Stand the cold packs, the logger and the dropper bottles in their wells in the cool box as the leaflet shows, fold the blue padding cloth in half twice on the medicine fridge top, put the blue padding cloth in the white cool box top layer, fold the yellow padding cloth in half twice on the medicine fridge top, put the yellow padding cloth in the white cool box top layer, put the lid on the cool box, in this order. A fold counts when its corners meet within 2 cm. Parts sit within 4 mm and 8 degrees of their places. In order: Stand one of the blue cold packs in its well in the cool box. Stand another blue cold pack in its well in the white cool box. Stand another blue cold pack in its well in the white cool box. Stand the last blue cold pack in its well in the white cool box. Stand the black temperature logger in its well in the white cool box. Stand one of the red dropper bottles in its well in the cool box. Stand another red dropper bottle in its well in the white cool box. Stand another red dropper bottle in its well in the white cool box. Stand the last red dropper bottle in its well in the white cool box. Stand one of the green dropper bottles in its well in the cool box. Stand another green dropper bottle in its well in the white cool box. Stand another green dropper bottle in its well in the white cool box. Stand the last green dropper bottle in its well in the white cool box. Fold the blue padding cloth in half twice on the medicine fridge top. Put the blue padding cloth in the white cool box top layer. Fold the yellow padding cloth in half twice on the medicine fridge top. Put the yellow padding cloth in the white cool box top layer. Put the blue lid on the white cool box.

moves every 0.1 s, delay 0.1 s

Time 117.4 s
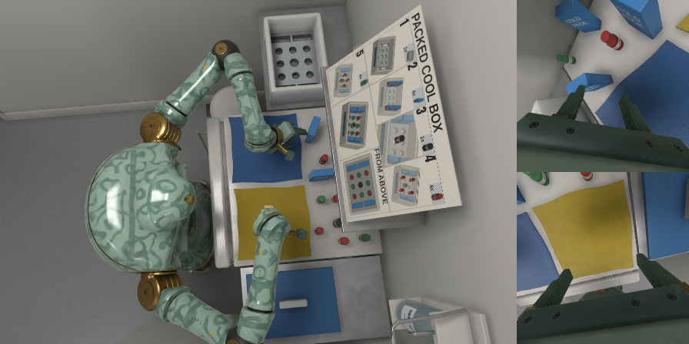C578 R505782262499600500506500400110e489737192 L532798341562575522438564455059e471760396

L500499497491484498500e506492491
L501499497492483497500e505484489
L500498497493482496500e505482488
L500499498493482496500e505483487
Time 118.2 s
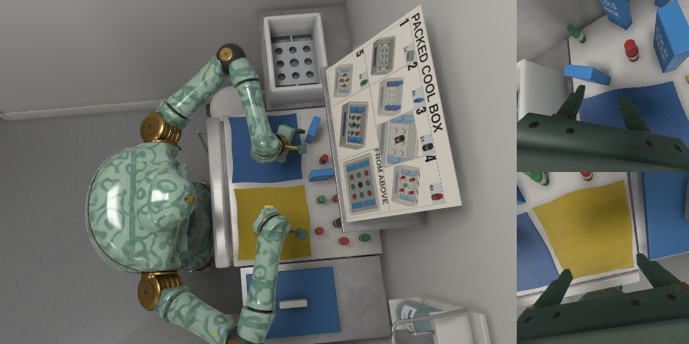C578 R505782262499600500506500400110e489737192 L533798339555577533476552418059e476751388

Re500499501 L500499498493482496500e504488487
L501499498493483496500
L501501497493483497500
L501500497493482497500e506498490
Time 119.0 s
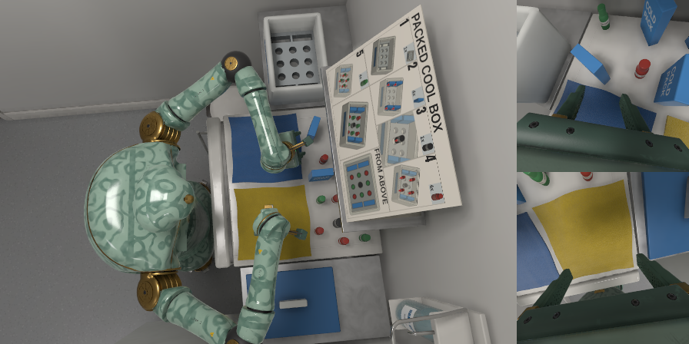C578 R505782262499600500506500400110e488736192 L534798336544579542527533410059e481746379

L501500497493482496500
Re500500501 L501500497493483496500e503497491
L502501498493483496500
L503501499494482496500
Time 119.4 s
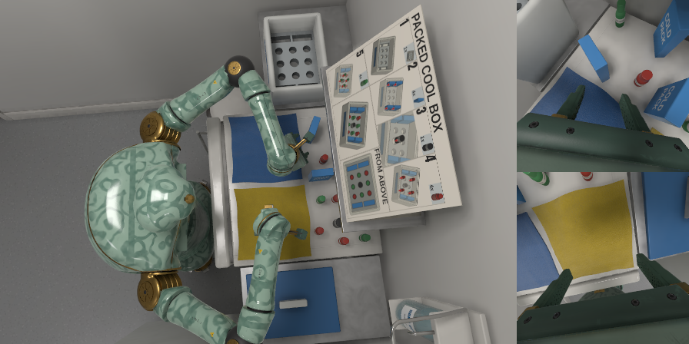C578 R505782262499600500506500400110e488736192 L534799335537582544549524416059e483747375

L504501500495482496500
L504501500496482496500e504498491
L505502501497482495500e504495489
L506501501497482495500
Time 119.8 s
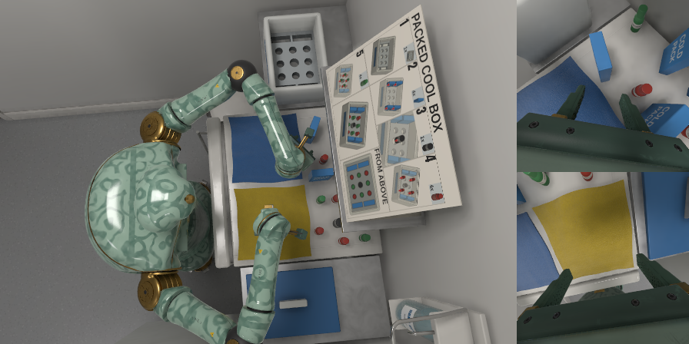C578 R505782262499600500506500400110e488736192 L536799335529583547573513433059e485747372

L506502501497482495500
L507502501497482495500
L506502502497483495500
L505501501497486496500
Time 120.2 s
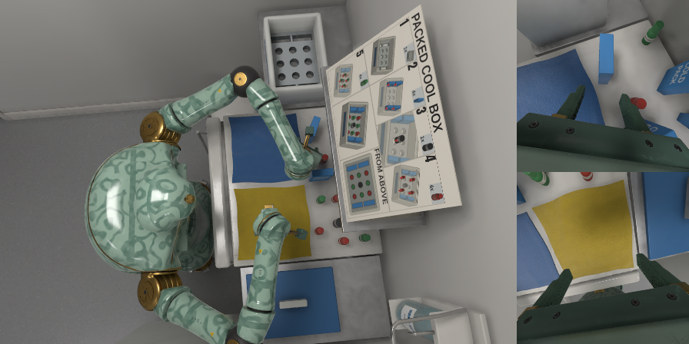C578 R505782262499600500506500400110e488736192 L539800336522583551589505454059e487747368

L503501501498490497500e501498495
L502501501499493498500
hold
L500500500500499500500
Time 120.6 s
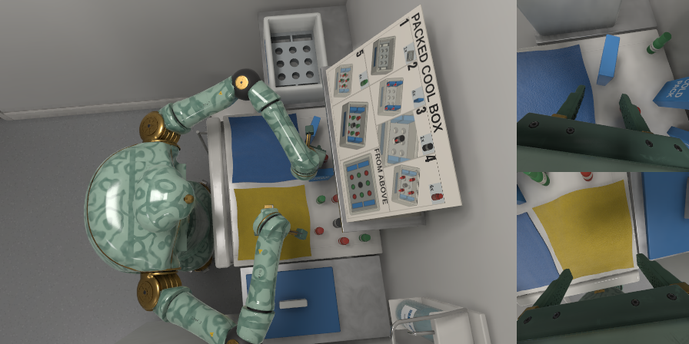C578 R505782262499600500506500400110e488736192 L541801336518584551594500467059e488747366

hold
hold
L500499504
L502500508
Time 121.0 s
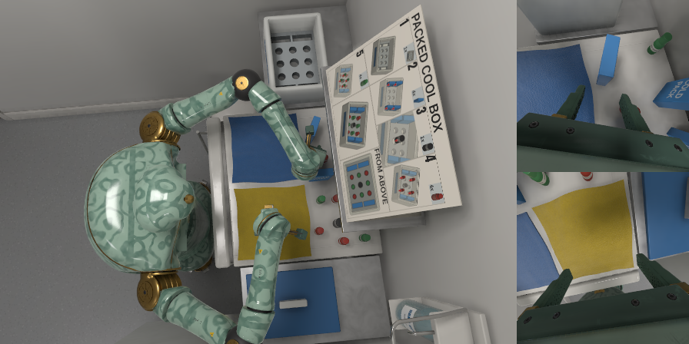C578 R505782262499600500506500400110e488736192 L541801336518584551594500467059e488747365

L504501513
L504501515
L505501517
L505501517
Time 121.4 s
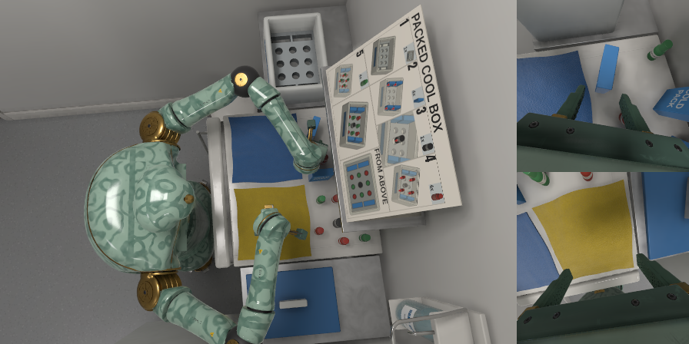C578 R505782262499600500506500400110e488736192 L542802341517584551594500467059e487748368

L505501517
L505501516
L505501515
L504500513
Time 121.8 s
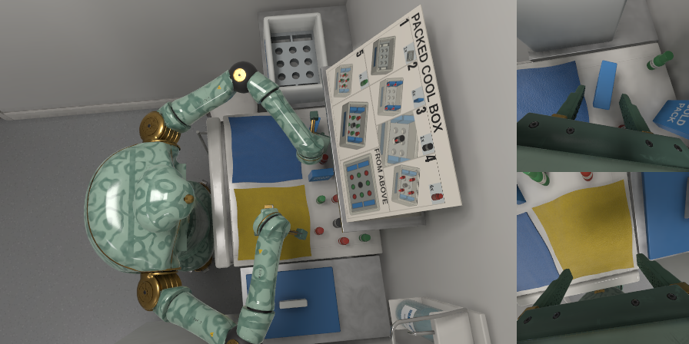C578 R505782262499600500506500400110e488736192 L545802348518584551594500467059e486749372

L502500510
L501500506
L500500503
L500499501
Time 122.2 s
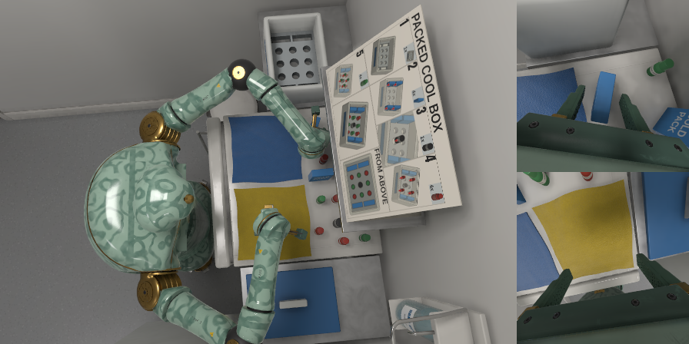C578 R505782262499600500506500400110e488736192 L546803353518584551594500467059e485750374

hold
hold
L499499499500500500460
L499499499500500500460
L499499500500500499460
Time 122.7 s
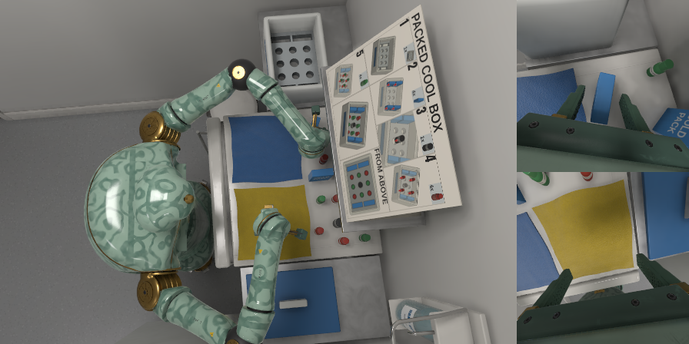C578 R505782262499600500506500400110e488736192 L546803353518584551594500467058e485750374

L500500500500500499473
hold
hold
L499500500
hold
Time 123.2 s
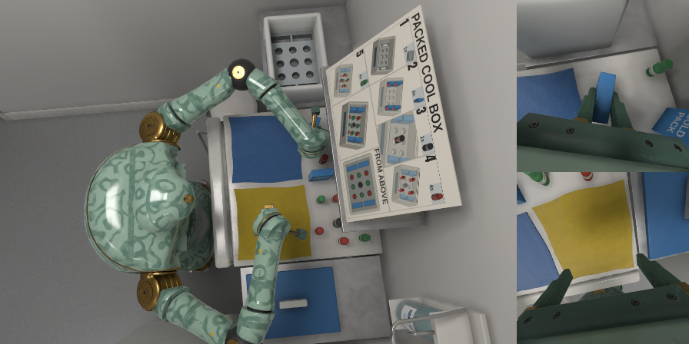C578 R505782262499600500506500400110e488736192 L546803353518584551594500467024e485750375

hold
L492494500
L485489499500501501500
L480486499500506500500
L478486499500512500500
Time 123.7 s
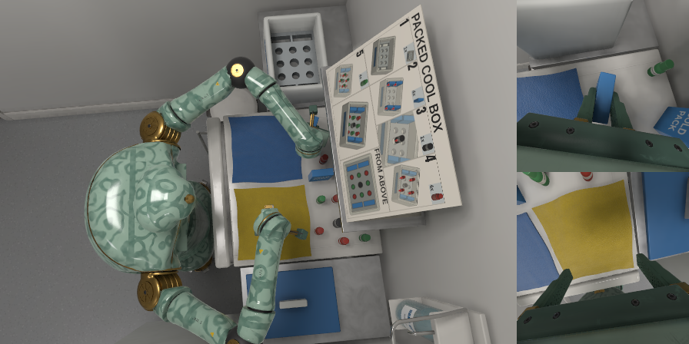C578 R505782262499600500506500400110e488736192 L543801353518584551594500466024e483748376

L479486499500515500500
L480487499500516501500
L482486500500517501500
L483483500500517500500
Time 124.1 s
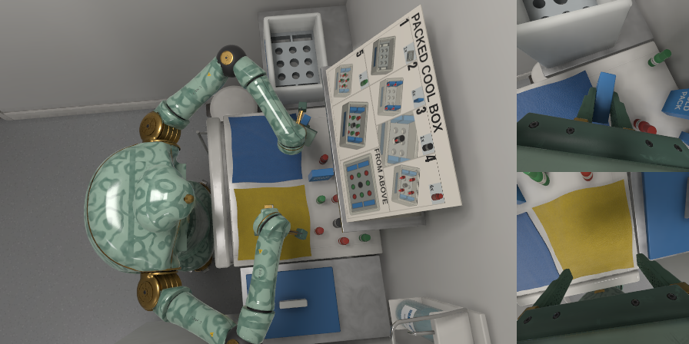C578 R505782262499600500506500400110e488736191 L535796352528584546586500448024e476745384

L483477502500516500500
L483470503500516500500
L484465505500515500500
L486464506500515500500
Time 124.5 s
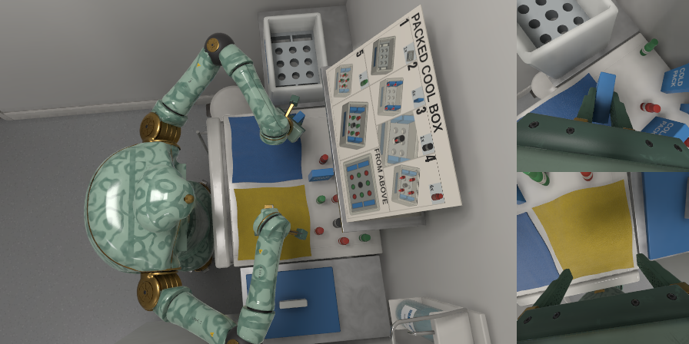C578 R505782262499600500506500400110e488736191 L529788352538584539572500431024e467742392

L487463507500515501500
L488464509500515501500
L490468514500515500500
L492472521500514499500e477510519
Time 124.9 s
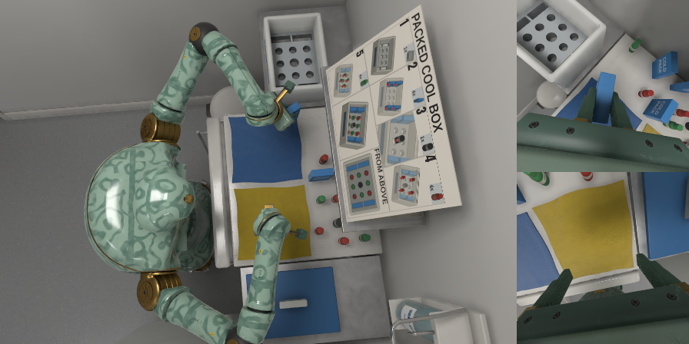C578 R505782262499600500506500400110e488736191 L522772355546584529553500415024e457738398

L495479528500513500500e479516520
L497485533500512500500e482519518
L498487535500511500500e482519517
L498489536500510500500e484520515
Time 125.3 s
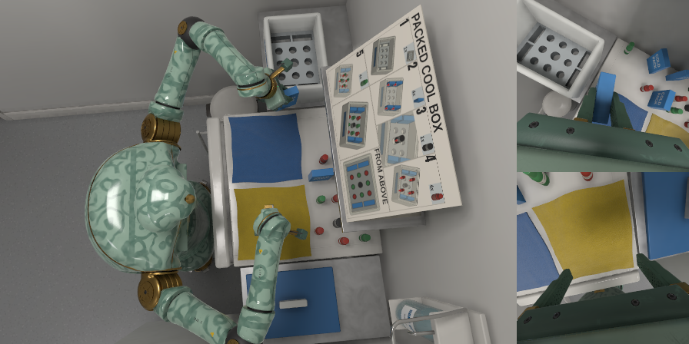C578 R505782262499600500506500400110e488736191 L520762366551584519535500406024e448744405

L499490536500510500500
L500492537500510500500
L500494537500507499500
L500497538500504499500e492514507
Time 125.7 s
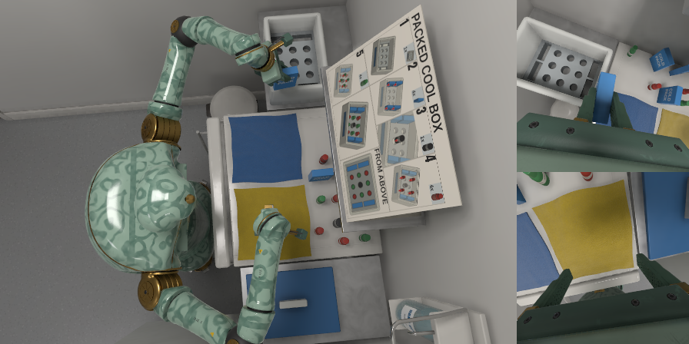C578 R505782262499600500506500400110e488736191 L519759382553584511520500402024e441751411

L501498538501503500500e492513506
L501500538500503500500
L501499538500503499500
L500500538500502499500
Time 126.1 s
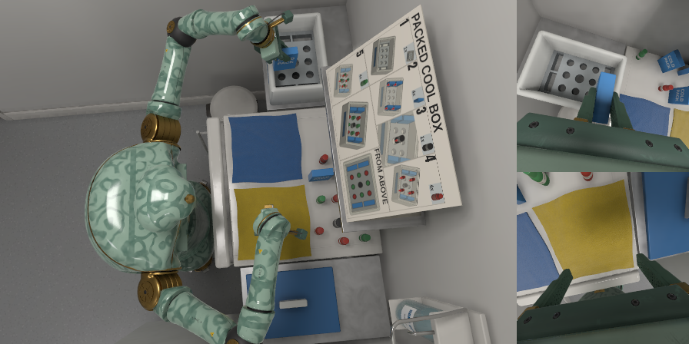C578 R505782262499600500506500400110e488736192 L520758398554584508515500401024e437756413

L500501538501502500500
L501501538501503500500
L501502538
L501504538500501499500
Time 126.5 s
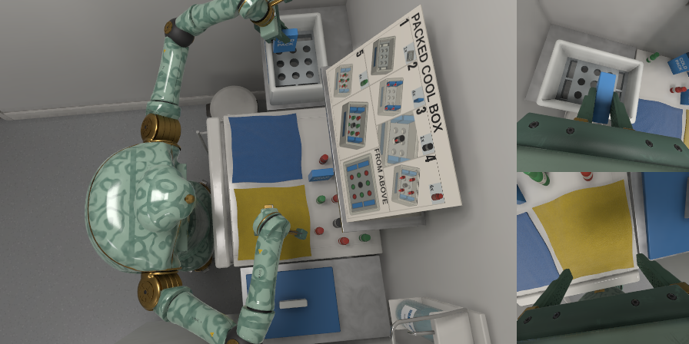C578 R505782262499600500506500400110e488736192 L520759415554584506511500401024e435759414

L502506537
L502507537
L502507533
L501506528
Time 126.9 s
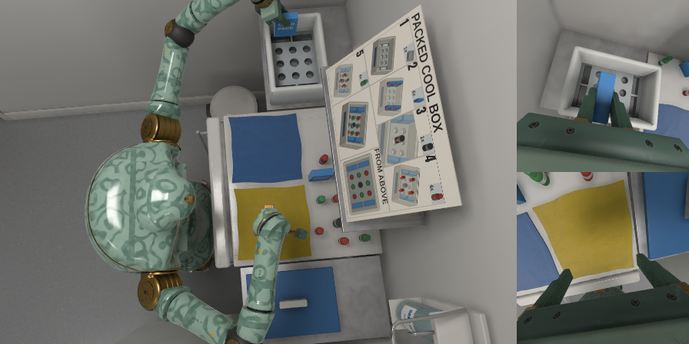C578 R505782262499600500506500400110e488736192 L520762431554584505509500400024e435760415

L501504520
L500502513
L500501506500500500500
hold
